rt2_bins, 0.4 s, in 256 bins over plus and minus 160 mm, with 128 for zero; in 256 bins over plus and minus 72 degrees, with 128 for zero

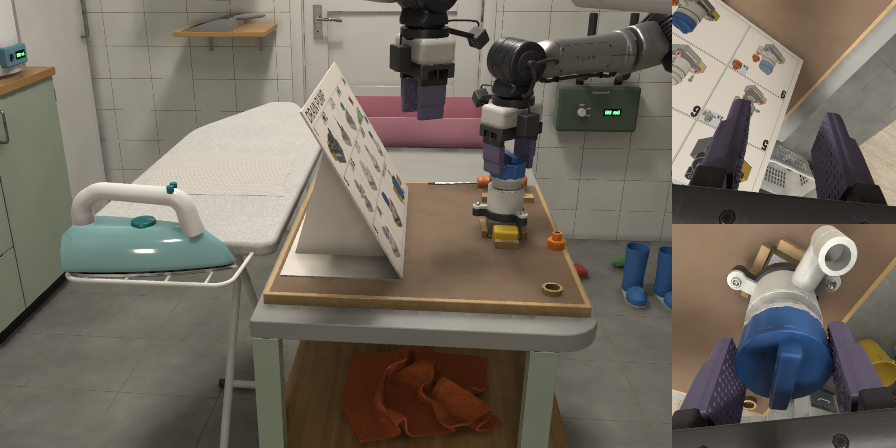R 354 -132 148, 0 0 -100, -13 -99 0, 59. L 359 81 278, 0 0 -100, -94 35 0, 46. Base. Camera -378 854 523, 72 -59 -38, -64 -77 -1

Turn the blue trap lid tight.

0 128 128 128 128 128 69 111 128 128 128 128 128 128 131 128 128 128
